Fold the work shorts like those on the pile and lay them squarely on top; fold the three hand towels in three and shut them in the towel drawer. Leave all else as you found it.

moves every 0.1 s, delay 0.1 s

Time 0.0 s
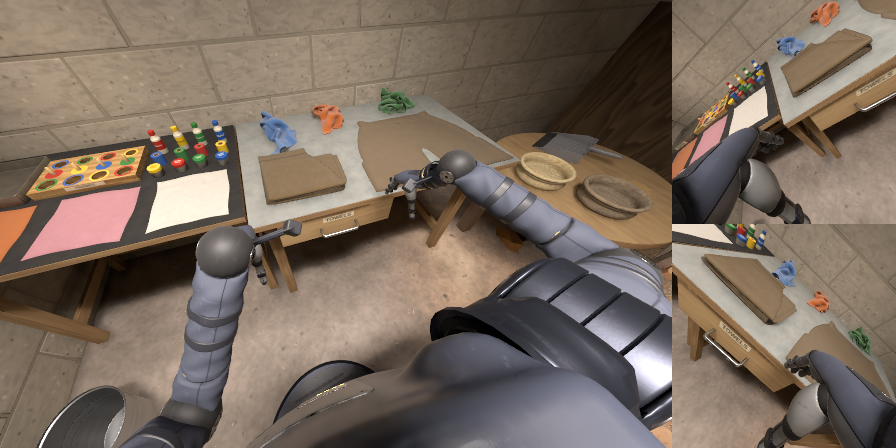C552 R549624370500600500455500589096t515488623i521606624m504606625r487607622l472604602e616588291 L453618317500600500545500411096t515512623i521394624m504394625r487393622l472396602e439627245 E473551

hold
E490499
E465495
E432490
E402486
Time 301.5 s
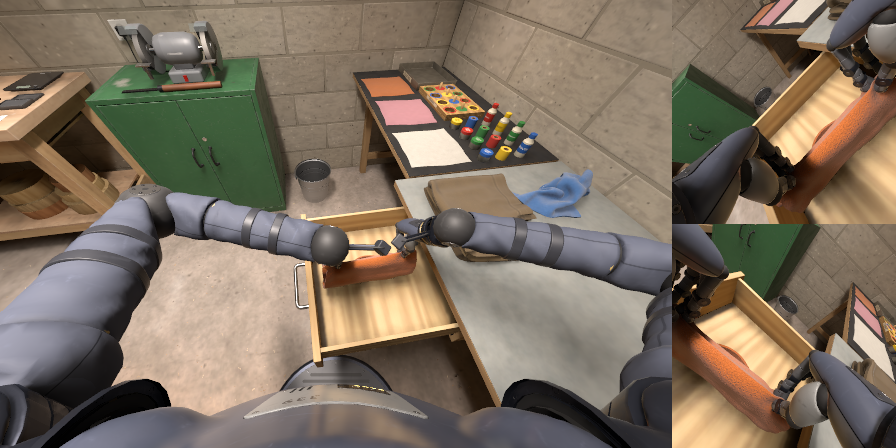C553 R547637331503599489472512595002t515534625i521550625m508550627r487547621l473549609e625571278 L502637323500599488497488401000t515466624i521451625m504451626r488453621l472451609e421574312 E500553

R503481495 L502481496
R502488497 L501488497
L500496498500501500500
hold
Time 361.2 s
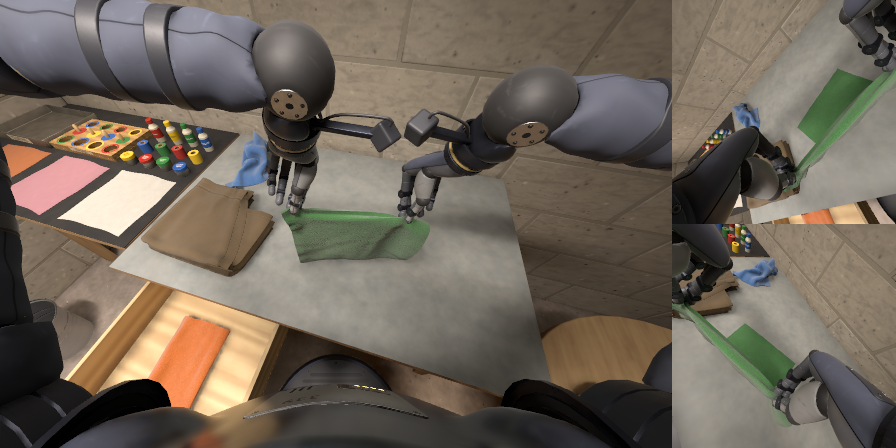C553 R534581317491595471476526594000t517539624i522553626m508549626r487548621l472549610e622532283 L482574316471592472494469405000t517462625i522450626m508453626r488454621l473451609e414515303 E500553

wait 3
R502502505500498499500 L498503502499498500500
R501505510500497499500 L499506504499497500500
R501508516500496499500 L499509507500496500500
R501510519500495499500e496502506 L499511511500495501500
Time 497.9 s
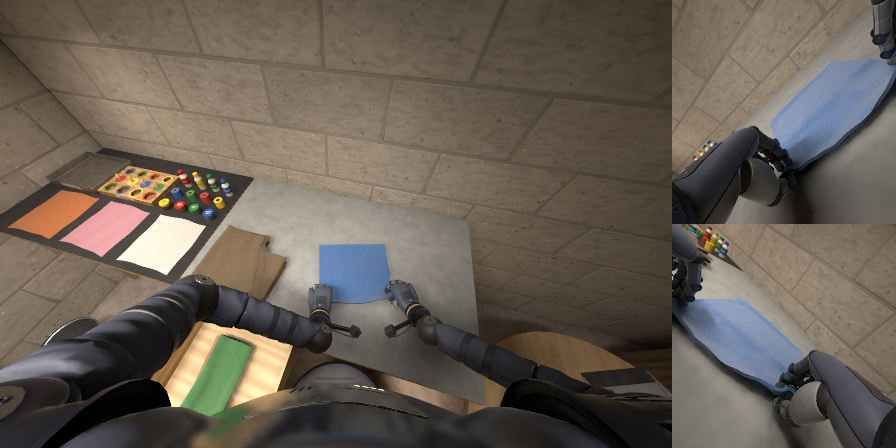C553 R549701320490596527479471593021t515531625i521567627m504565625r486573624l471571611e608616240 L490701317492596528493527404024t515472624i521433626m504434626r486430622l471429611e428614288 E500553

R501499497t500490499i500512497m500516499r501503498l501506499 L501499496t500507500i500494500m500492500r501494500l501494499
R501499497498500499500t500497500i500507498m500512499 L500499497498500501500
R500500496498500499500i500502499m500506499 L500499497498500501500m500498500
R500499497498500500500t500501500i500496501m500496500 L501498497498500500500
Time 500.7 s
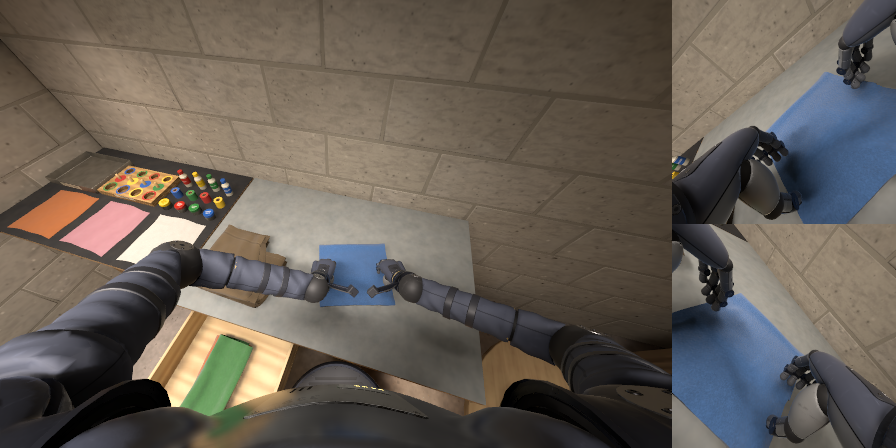C553 R543692333501600503482497598052t515513624i521581625m504580626r487581621l473582610e607611263 L494692334500600503483503402052t515487624i521420626m504420626r488420622l472417609e422600300 E500553

R498508521 L503507520
R498506516498500500500 L502506515499500500500
R499503508 L501504507499500500500
hold
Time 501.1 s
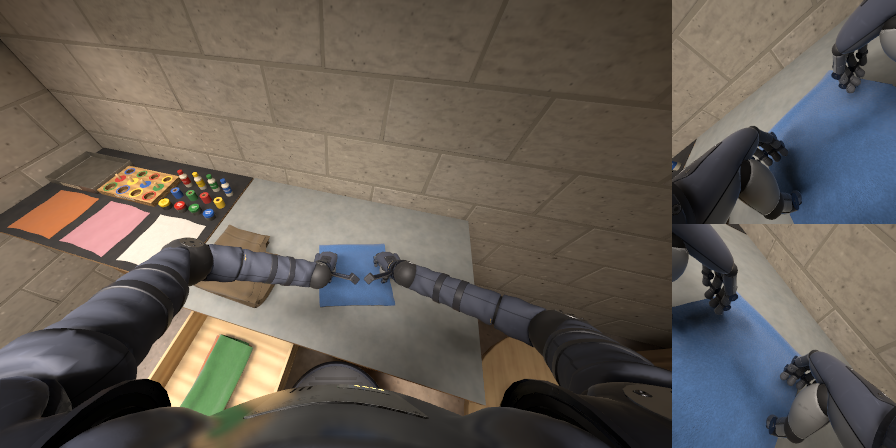C553 R542695341500600499482501598052t515513624i521581625m504580626r487581621l473582610e602612270 L496695341500600500483500402052t515487624i521420626m504420626r488420622l472417609e427600301 E500553

hold
hold
R500505501 L500505501
R500510503 L499510502
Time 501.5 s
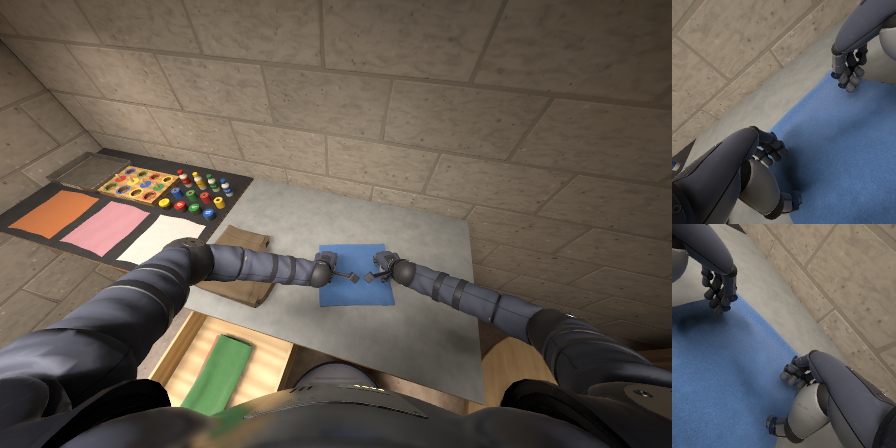C553 R542696342500600499482501598052t515513624i521581625m504580626r487581621l473582610e601612270 L496696342500600500483500402052t515487624i521420626m504420626r488420622l472417609e428600302 E500553

R499511503 L499512503
R499511503501500500500 L499511503500500499500
R499511503 L499511502
R499510503 L499510502
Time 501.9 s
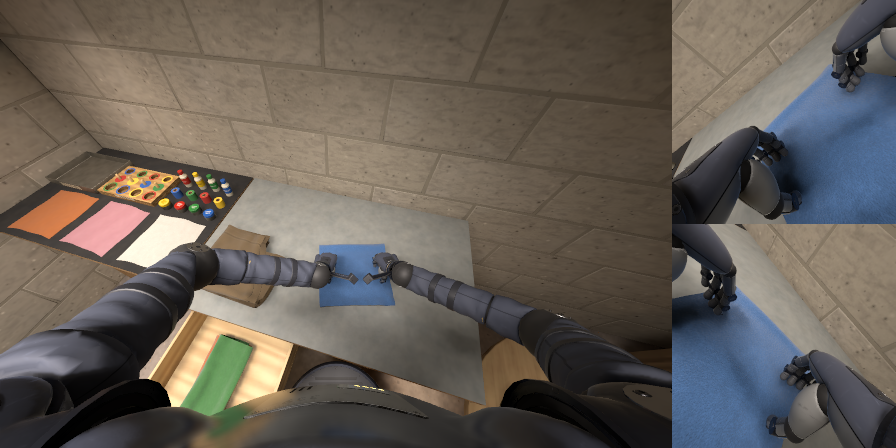C553 R542700343501600500482500598052t515513624i521581625m504580626r487581621l473582610e599614270 L495700343500600500483500402052t515487624i521420626m504420626r488420622l472417609e429602300 E500553

R500506502 L499507501
Le503499502
hold
R500500499
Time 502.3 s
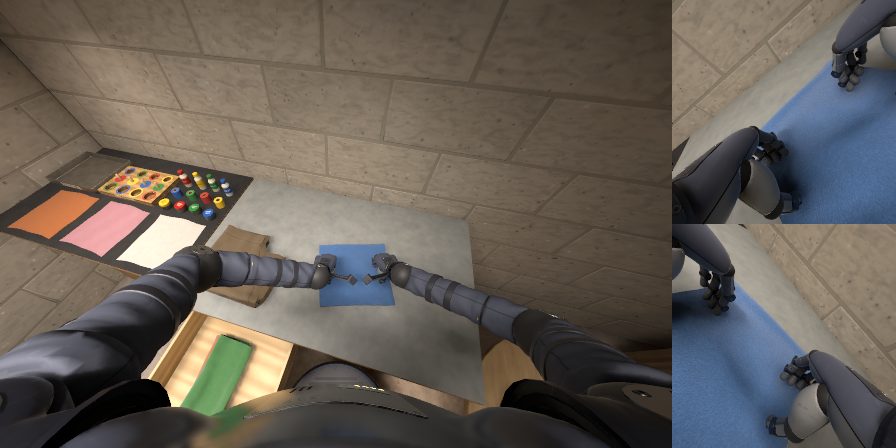C553 R541702344500600500482500598052t515513624i521581625m504580626r487581621l473582610e597615271 L495702343500600500483500402052t515487624i521420626m504420625r488420622l472417609e431603300 E500553

L500500500
R500501500 L500501500
R500503500 L500503500
R500503500 L500504500
R500503500m500501499 L500504500
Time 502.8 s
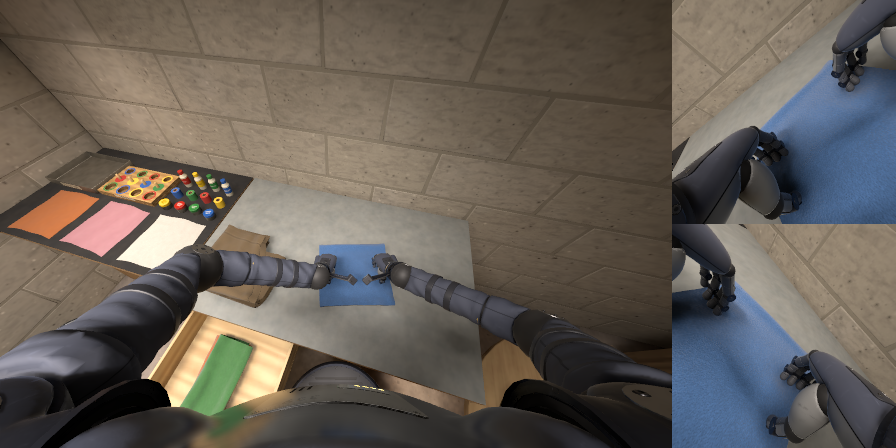C553 R541703344500600500482500598052t515513624i521581625m504580625r487581621l473582610e597615271 L495703343500600500483500402052t515487624i521420626m504420625r488420622l472417609e431603300 E500553

R500503500
R500503500 Lm500499500
Ri501499500
Rm500501501
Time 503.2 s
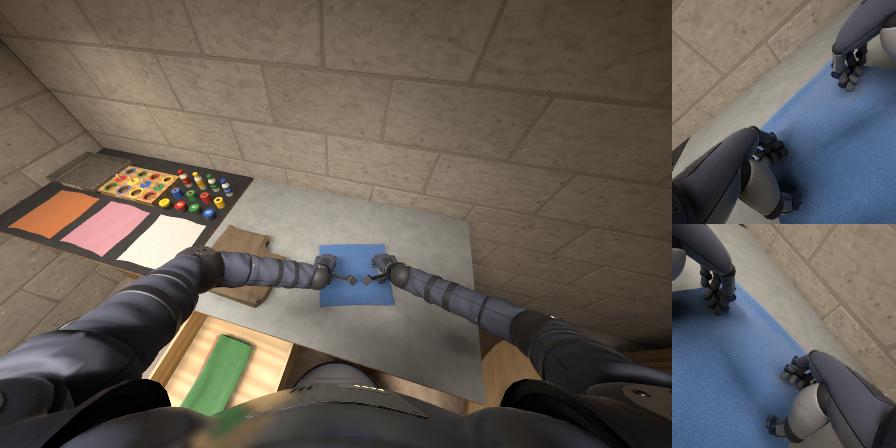C553 R541703344500600501482499598052t515513624i521580625m504580625r487581621l473582610e596616271 L495703344500600501483501402052t515487624i521420625m504420625r488420622l472417609e431604300 E500553

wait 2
Rt500505500i500495500m500496501r500495500l500497500 Lt500495500i500505500m500504500r500505500l500506500
R500503499 L500503500
Rt500505500i500495500m500495500r500495500l500497500 Lt500495500i500505500m500504500r500506500l500505500
Rt500504500i500495500m500495500r500495500l500497500 Lt500496500i500505500m500504500r500506500l500506500
Rt500504500m500495500r500495500l500497500 Lt500496500i500505500m500504500r500506500
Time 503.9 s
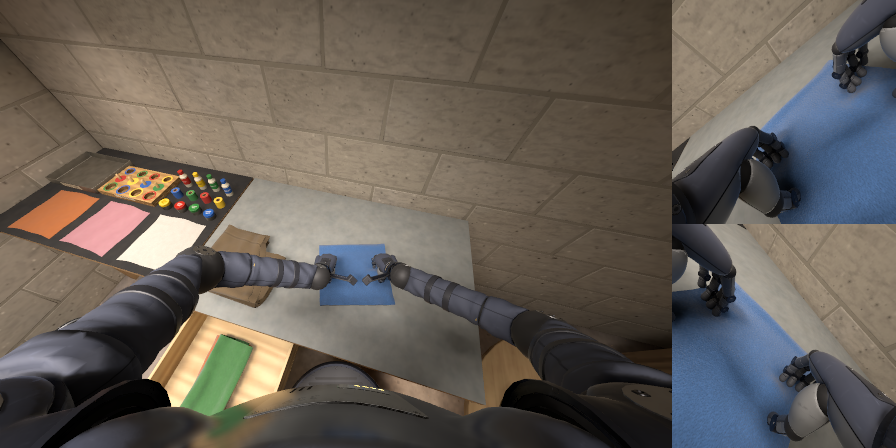C553 R541703344500600501482499598044t515518624i521577625m504577625r487576621l473579610e596616271 L495703344501600501483501402045t515482624i521423626m504423625r488424622l472423609e432604299 E500553

R500504498t500504500i500496500m500495500r500495500l500497500 Lt500496500i500506500m500504501r500506500l501505500
Rt500504500i500495500m500495500r500495500l500497500 Lt500496500i500506500m500504501r500506499l501505500
Rt500504500m500495500r500495500l500496500 L499504499t500496500i500506500m500505500r500506499l500505500
R501504498499501500500t500504500i500495500m500496500r500495500 Lt500496500i500507500m500505500r500506500l500505500
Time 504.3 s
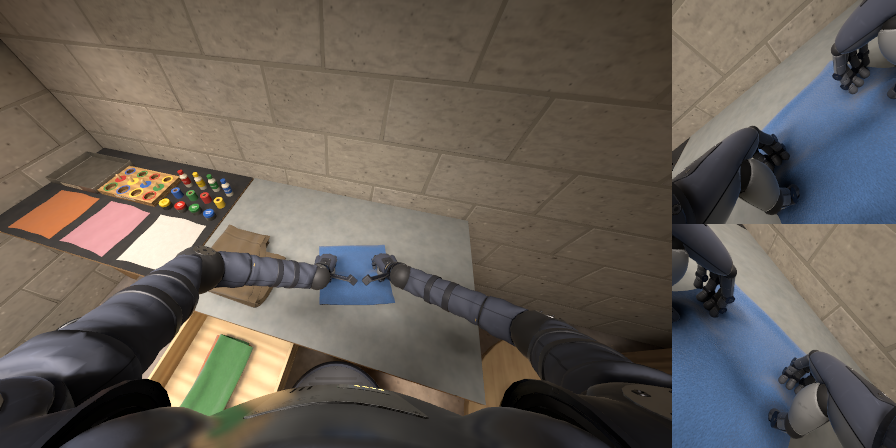C553 R541703344500600501482499598035t515522624i521573625m504572625r487570621l473576609e596616271 L496703344501600501483501402036t515478624i521428626m504428625r488432622l473430609e432604300 E500553

Rt500505500i500495500m500496500r500495500l500496500 Lt500496500i500507500m500505500l500505500
R501504498499500500500t500505500i500495500m500496500r500495500l500496500 L499503498t500495500i500507499m500505500r500505500l500505500
Rt500505500i500495500m500496501r500495500l500495500 Lt500495500i500508499m500505500r500506500l500505500
Rt500505500i500494500m500496501r500495500l500495500 Lt500495500i500507499m500505500r500506500l500505500
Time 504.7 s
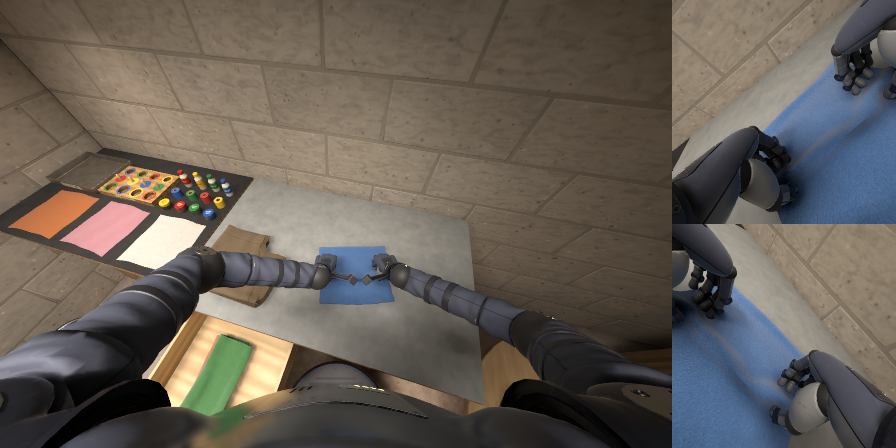C553 R541703344500600501482499598026t515526625i521568626m504567625r487564622l473571610e596616271 L496703344501600501483501402025t515474624i521434626m504434625r488438622l472436609e432604300 E500553

Rt500505500i500494500m500495500r500495500l500495500 Lt500495500i500506500m500505500r500506500l500505500
R502504498t500505500i500494500m500495500r500495500l500494500 L498504499t500495500i500506500m500505500r500506500l500505500
Rt500506500i500493500m500495500r500495500l500494500 Lt500494500i500506500m500505500r500506500l500505500
Rt500506499i500493499m500495500r501494500l500494500 Lt500494499i500507499m500505500r500506500l500505500
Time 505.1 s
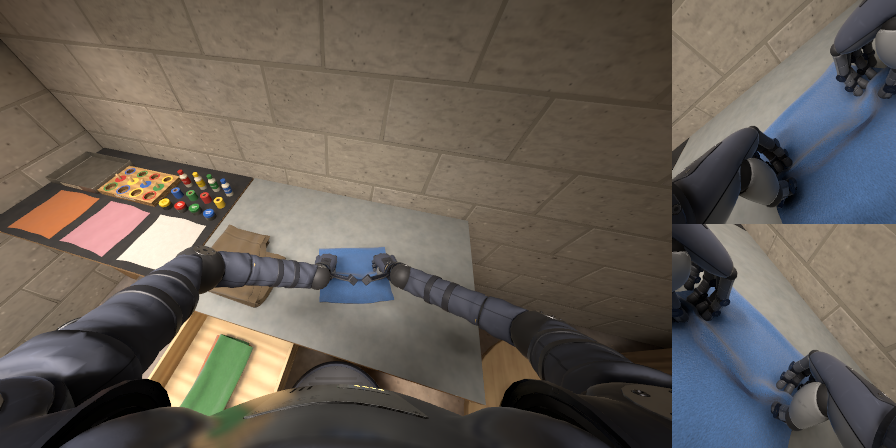C553 R541703344500600501482499598016t515531625i521563626m504562625r487558622l472564610e596616271 L496703344501600501483501402014t515469625i521439626m504440625r487446622l472443609e432604300 E500553

Rt500507499i500492499m500495500r501494500l500494500 L498504498t500492499i499503499m500505500r500506499l500505500
Rt500507499i500492499m500494500r500494500l500494500 Lt499496499m500506499l501505500
Rt500503499i500494499m500494499r500494499l500494500 Lt499496499i500504499m500502499r500499499l501501500
Rt500504499i500496499m500498499r500498499 L498503499t501483495i499511497m501505498l500499500
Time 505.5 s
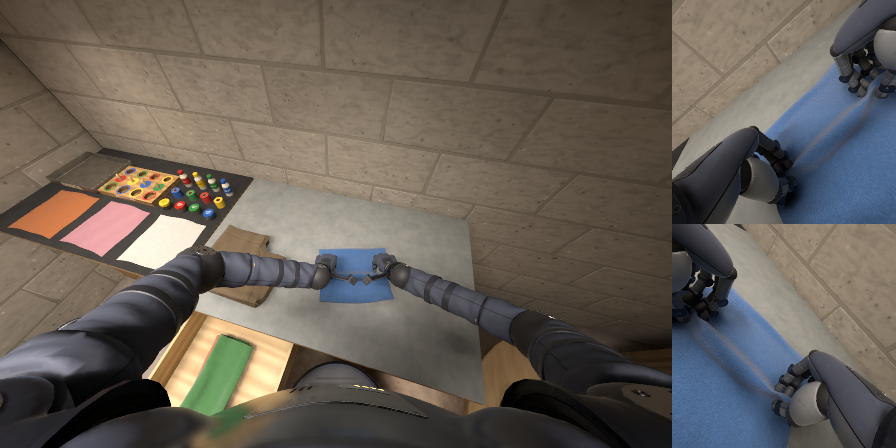C553 R541703344500600501482499598008t515534625i521557626m504557626r487551623l472555610e596616271 L496703344501600501482501402010t516467625i521441626m504443626r487452622l472450609e432604300 E500553

Rt501517494i499490496m500495497r500499499l500497499 Lt502471488i499517494m501508496r500498500l500498500
Rt503530488i498484493m500492496 L498504499t504464482i498521491m501510495
Rt504537482i498480491m500490495 Lt503465483m500510495
Rt504535483
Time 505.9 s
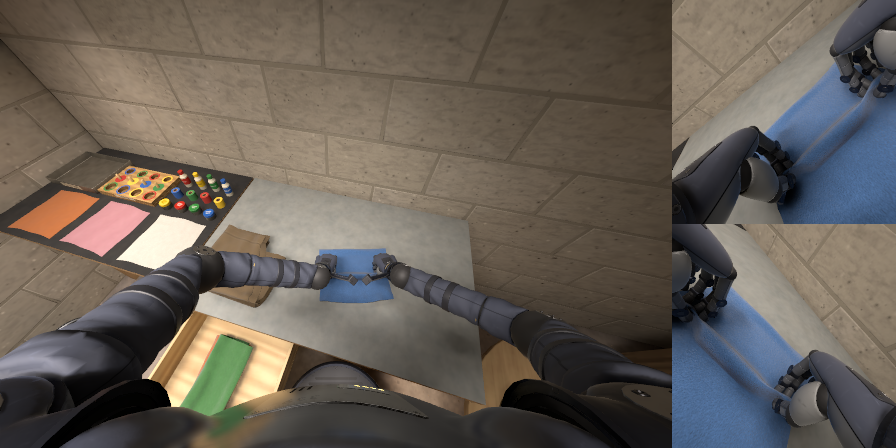C553 R541703344500600501482499598004t515537624i521556626m504556625r487550622l472551609e596616271 L496703344501600501483501402004t517463624i524444626m504443625r487450621l472448609e432604300 E500553

Li491516493r500501500l500501500
Lm501509496
Li491517492
Li493519491l500501500
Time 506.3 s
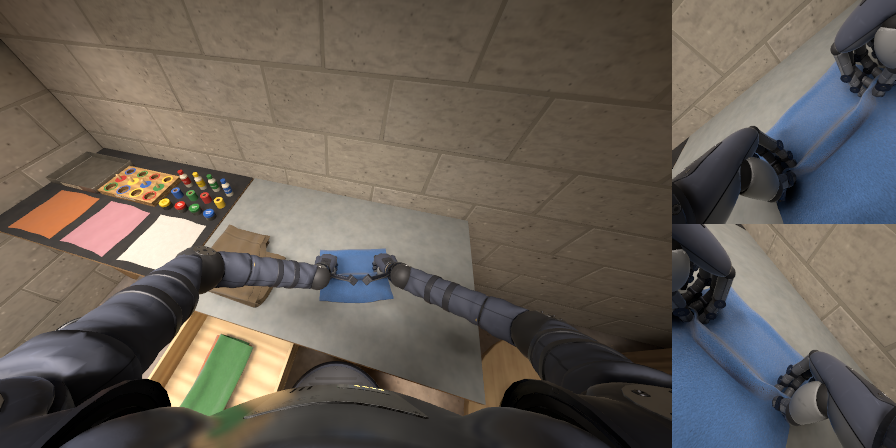C553 R541703344500600501482499598002t517538624i523555626m503556625r487550622l472551609e596616271 L496703344501600500483501402002t517462624i526445626m503445625r487451621l472449609e431604300 E500553

Li497521491
hold
Li494519492r500501500
Li496520491
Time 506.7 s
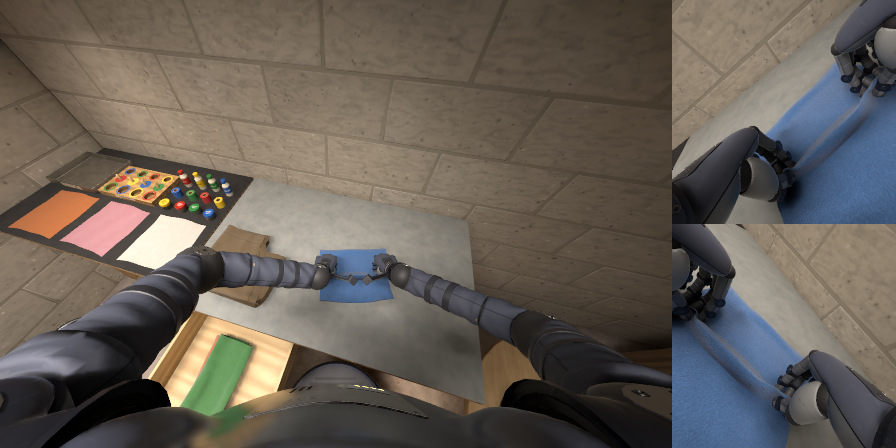C553 R541703344500600501482499598002t517538624i523555626m503556625r487550622l472551609e596616271 L496703344501600501483501402002t516461624i524445626m504444625r487451621l472450609e432604300 E500553

R501503499 L498502500i496520491
R501497499 L497496501t504467484
R501489499r500499500 L497488501
R500478500i496480491 L498478501
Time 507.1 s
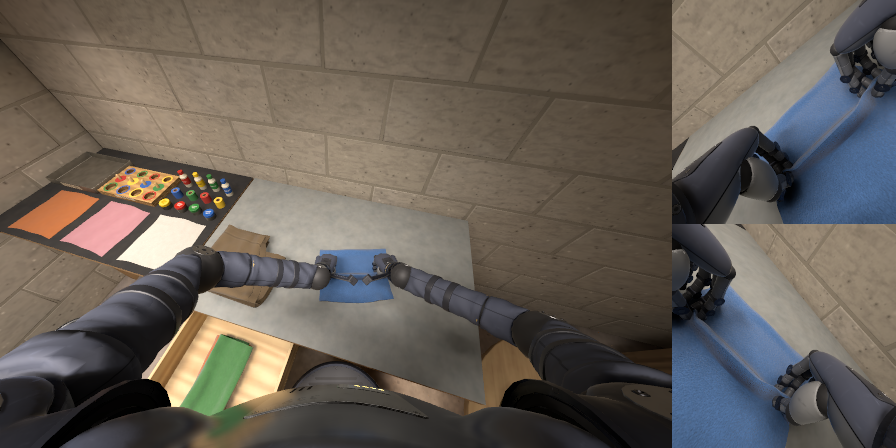C553 R541702344500600501482499598002t517539624i523555626m503556625r487550622l472551609e597615270 L496702343501600500483500402002t514461624i520444626m503444625r487452621l472450609e431603300 E500553

R501470500499500499500 L498471500500500501500
R500466500 L497466501e487479511
R500464500499500500500m501490496l500499500 L498464501e487477512
R500463500 L497463501e486477510
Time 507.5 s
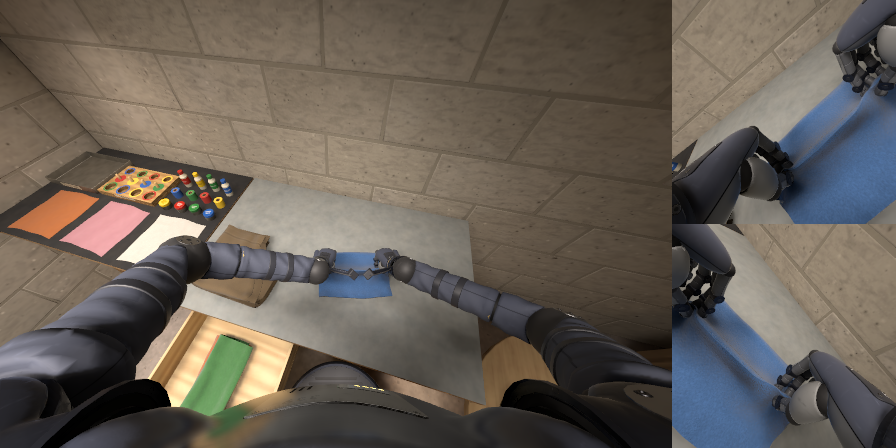C553 R541689343500600500482500598002t517539624i524556626m503555625r487549622l472551609e604610271 L495689344500600501483501401002t514460624i521444626m503444626r487452621l472450609e424595304 E500553

R499463501r500499500 L497463501499500501500e486478508
R497463502 L497463501e487478507
R496463501 L495464500500499500500e487479506
R494464502501498500500 L493465500501498500500
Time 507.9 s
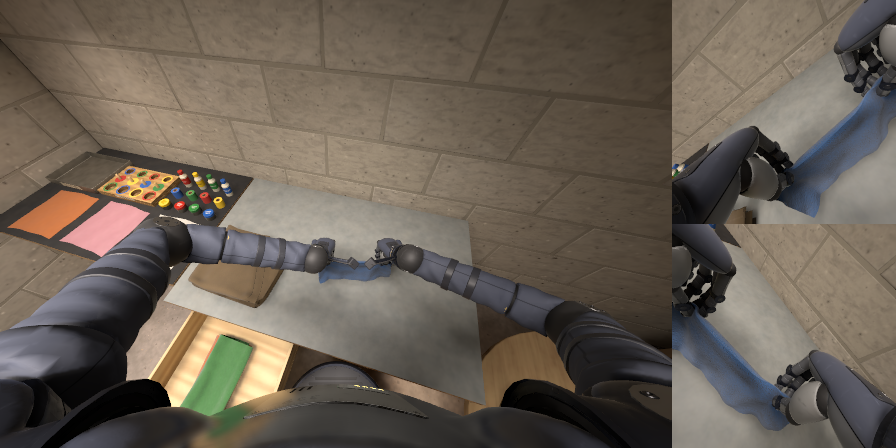C553 R540675343500600500482500598001t517539624i524556626m503555625r487548622l472550609e607606272 L494675344499600500483500401002t515460624i521444626m503444626r487452621l472450609e420588306 E500553

R492466503502496500500 L491466500502497500500
R489469505503496500500t502533483 L489468499502496501500m501511495
R488472506503496500500e500491512 L488472498502496501500
R488478505502497500500 L488479498502497500500e489487500
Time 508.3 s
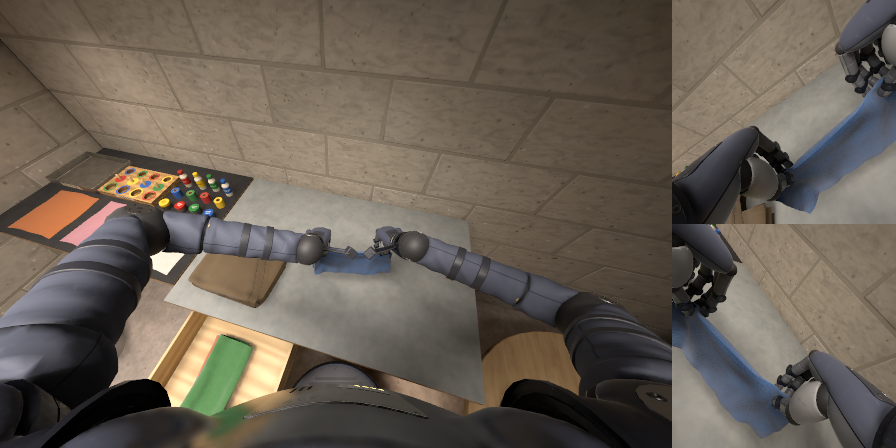C553 R537661345500600502479498598001t517539624i524556626m503555625r487548622l472550609e609602275 L490660344500600503487503401002t514460624i521444626m503444626r487452621l472450609e413581307 E500553

R492484505501498500500 L491485499501498500500
R495492503i495479491 L495492500
R499498501500499500500
R501500500
